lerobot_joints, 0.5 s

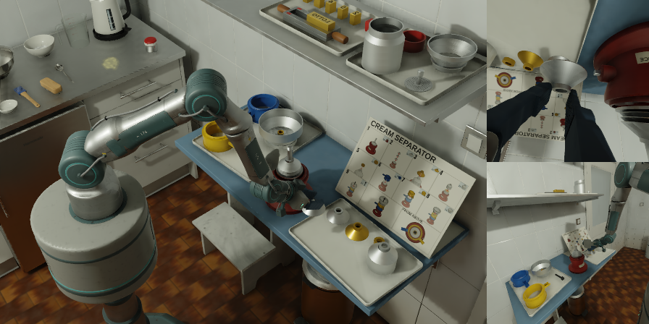R joints 26 56 107 -46 -38 25, 681 -192 137, 77 12 -63, -6 99 12, 29. Torso joints 368. Base. Camera -69 -1250 1449, 32 67 -67, 89 -46 -4
{"j1.pos": 25.7, "j2.pos": 55.6, "j3.pos": 107.0, "j4.pos": -45.9, "j5.pos": -37.8, "j6.pos": 24.5, "grip.pos": 32, "t1.pos": 367.9, "forward.pos": 0.0, "left.pos": 0.0, "turn_left.pos": 0.0}

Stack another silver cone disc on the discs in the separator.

{"j1.pos": 17.2, "j2.pos": 39.8, "j3.pos": 116.1, "j4.pos": -30.4, "j5.pos": -28.8, "j6.pos": 23.6, "grip.pos": 23, "t1.pos": 367.8, "forward.pos": 0.1, "left.pos": -0.1, "turn_left.pos": 0.0}
